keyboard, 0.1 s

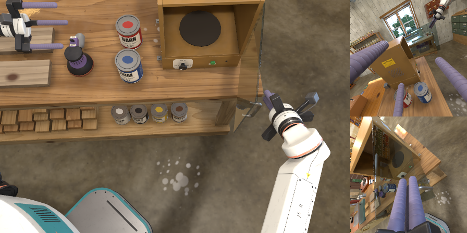R 282 833 345, -9 60 79, 100 6 7, 9. L -347 772 551, 100 7 7, 5 21 -98, 116. Camera 2102, 0 95 32, 100 0 0

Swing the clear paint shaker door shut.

R> a3 w1 x9
